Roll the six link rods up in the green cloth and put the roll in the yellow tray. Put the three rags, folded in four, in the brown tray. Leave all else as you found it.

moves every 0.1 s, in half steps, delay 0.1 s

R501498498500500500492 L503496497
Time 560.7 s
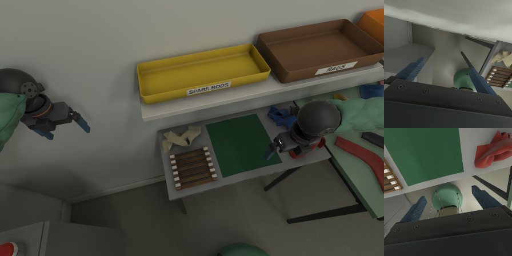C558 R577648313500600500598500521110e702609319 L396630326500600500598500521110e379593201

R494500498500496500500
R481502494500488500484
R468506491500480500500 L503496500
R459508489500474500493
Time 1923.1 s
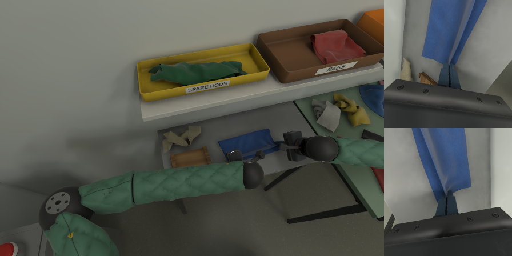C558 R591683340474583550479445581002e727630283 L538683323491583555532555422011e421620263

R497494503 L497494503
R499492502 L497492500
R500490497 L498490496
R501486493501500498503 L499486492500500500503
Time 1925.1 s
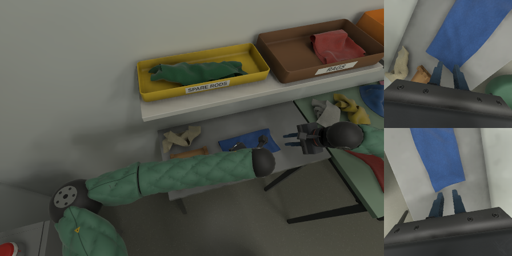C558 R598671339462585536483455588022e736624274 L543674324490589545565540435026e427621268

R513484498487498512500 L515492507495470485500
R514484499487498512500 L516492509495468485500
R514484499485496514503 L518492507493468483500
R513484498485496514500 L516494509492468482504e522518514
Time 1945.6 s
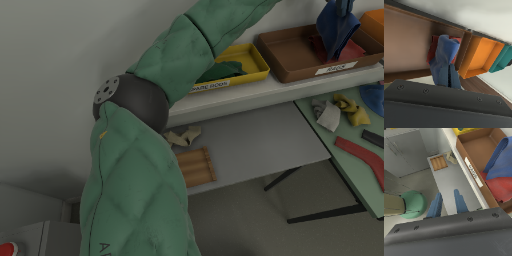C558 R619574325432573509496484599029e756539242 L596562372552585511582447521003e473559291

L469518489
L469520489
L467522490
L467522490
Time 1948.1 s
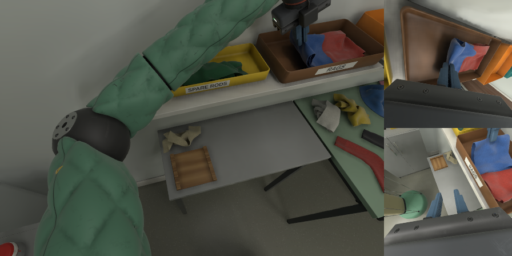C558 R619574325432573509496484599029e756539242 L576578367548587511584451522003e457568283

L475514492499500507500
L477516493498500509500
L478516492498500509500
L478514492498500509500
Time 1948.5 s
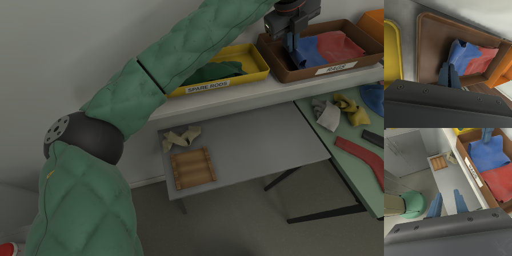C558 R619574325432573509496484599029e756539242 L571582366543590510587456522003e454568281

L478512492499500507500
L482510493499500507500
L487506494
L494502495
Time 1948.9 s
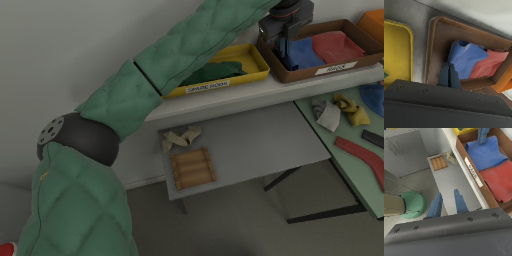C558 R619574325432573509496484599029e756539242 L567586365537592508590462523003e453567280

hold
hold
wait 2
L500496497500500500510
L501494498
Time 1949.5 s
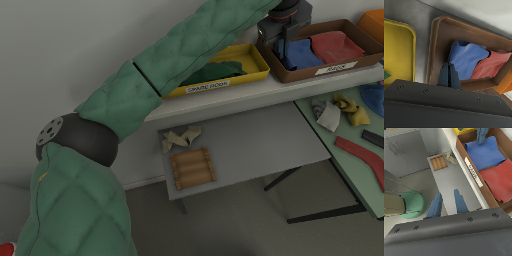C558 R619574325432573509496484599029e756539242 L567586365537592508590462523003e452567280

L503494497
L503494497500500500507
hold
hold
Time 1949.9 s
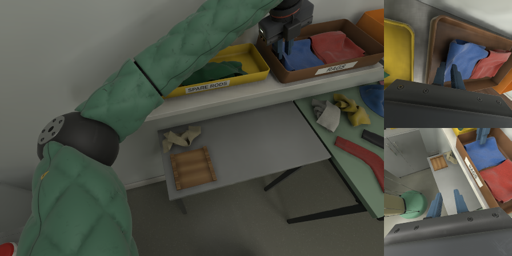C558 R619574325432573509496484599029e756539242 L567586365537593508590462523015e453567281

L497492497
L497488497
L495480496
L494476495
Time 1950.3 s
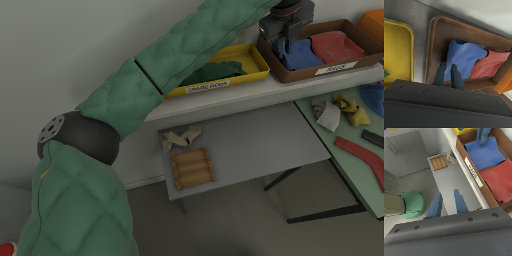C558 R619574325432573509496484599029e756539242 L567585365537593508590462523015e453566281

L493472496e506482508
L494470495500500500504
L495468493502500501500
L495466490503500503508
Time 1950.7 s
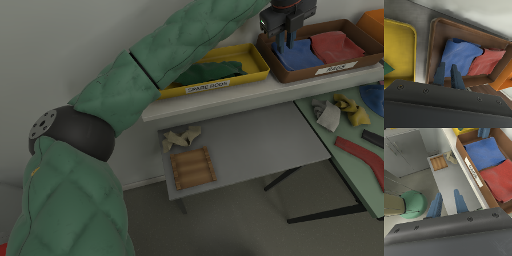C558 R619574325432573509496484599029e756539242 L566580364537593508590462523019e452562281

L495462488505498504500
L496460483506496502503
L496460480507496504500
L497464479507498504504
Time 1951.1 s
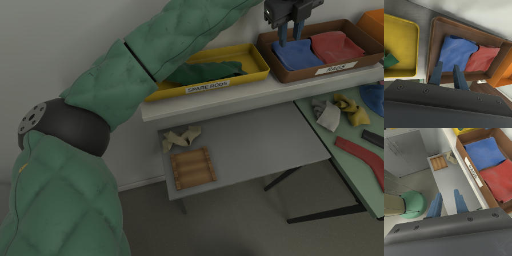C558 R619574325432573509496484599029e756539242 L566572362535593512590463523026e450558281

L497470482505498504500
L497476485503498503500
L497484492
L498492496502500501500
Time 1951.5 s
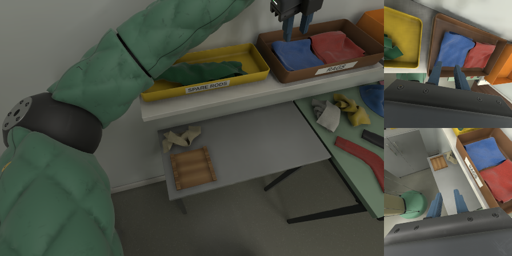C558 R619574325432573509496484599029e756539242 L566567359532593516591465523030e450556281

hold
hold
L484494478503500503504
L469490457506498505507
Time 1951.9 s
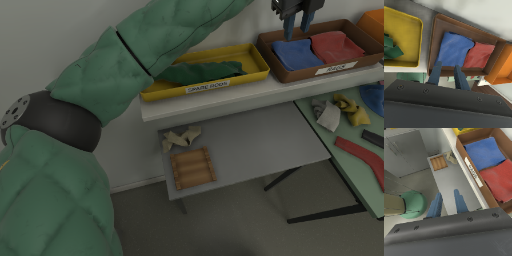C558 R619574325432573509496484599029e756539242 L566567359531594516591465523030e450555282

L457486439509498508500
L453486433508498509510
L449486427509498511500e450486470
L447488427509498511503
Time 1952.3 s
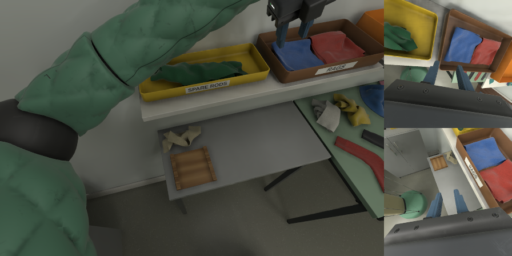C558 R619574324432573509496484599029e756539242 L557565347525594522593470523042e437553274

L444488430509498511500
L441492433508498509503
L439496439508498509500
L433502440506498508503
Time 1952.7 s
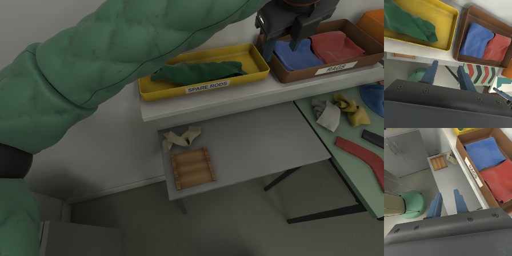C558 R619574325432573509496484599029e756539242 L546563333518594529594475522048e425551266

L428506440508500507500
L423510442508500507503e437500438
L421512442508500507500
L424514445508498507503
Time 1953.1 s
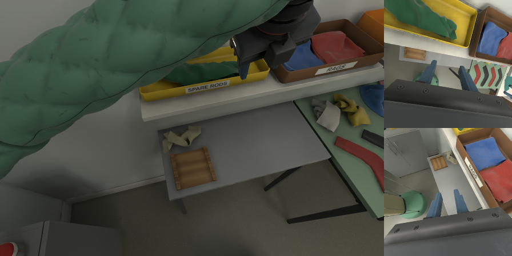C558 R619574325432573509496484599029e756539242 L531565321513593535595478521054e411551252

L427514450506498505500
L436514455505500507503
L446510464503500505500
L460508473503500503500
